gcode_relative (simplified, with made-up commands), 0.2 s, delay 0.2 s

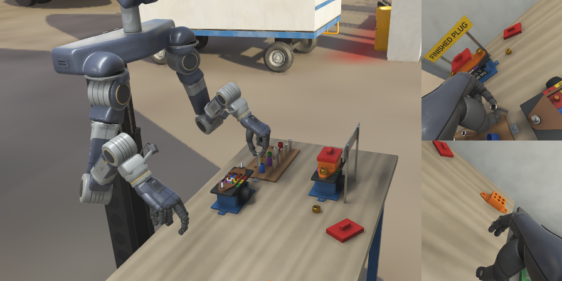R 383 -393 1007, 0 0 -100, 100 1 0, 69, tips 15 5 125, 24 88 126, 6 89 126, -10 40 66, -21 39 60. L 410 139 980, 0 0 -100, -100 -1 0, 4, tips 15 -33 124, 16 -59 125, 7 -44 66, -10 -41 58, -21 -40 53. Base. Camera 992 -1176 1668, -47 79 -40, 87 48 -7

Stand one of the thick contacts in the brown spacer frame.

T1 G91 G1 X0.2 Y0.4 Z0.1 A0.0 B0.0 C0.0 S69.4
T2 G91 G1 X-9.4 Y-37.0 Z17.8 A0.0 B0.0 C0.0 S0.0
